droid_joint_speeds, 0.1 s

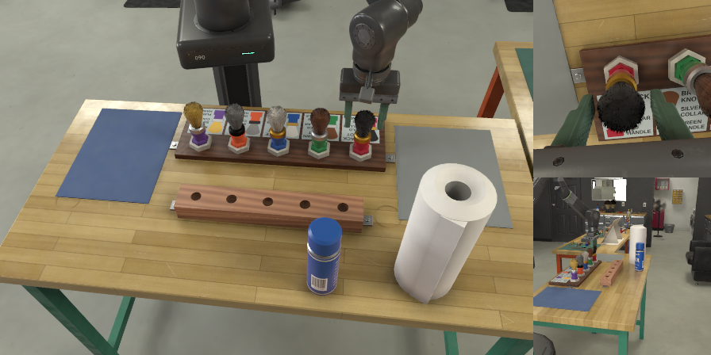R joints -40 50 80 0 50 53, 518 296 883, 0 0 -100, -22 -97 0, 56. Torso joints 482. Camera 1212 88 1566, -64 -1 -77, 6 100 -6

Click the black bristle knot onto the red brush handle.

[-0.02, -0.04, 0.00, 0.00, 0.04, 0.02, 0.49, 0.000]
